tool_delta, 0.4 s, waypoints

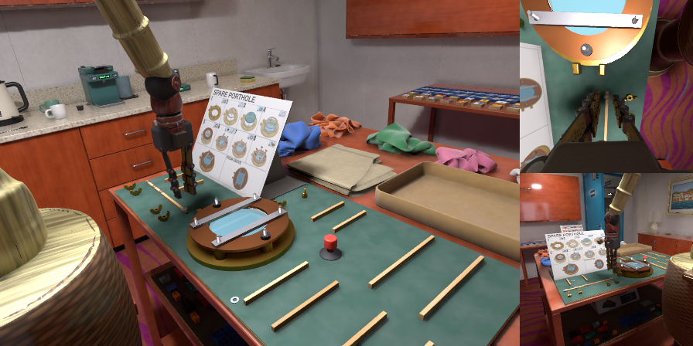R -237 398 851, 1 100 -1, -74 0 -68, 25. Base. Camera 487, -3 40 92, 100 8 0

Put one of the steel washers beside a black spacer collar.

R487501508500498509500 B500500500
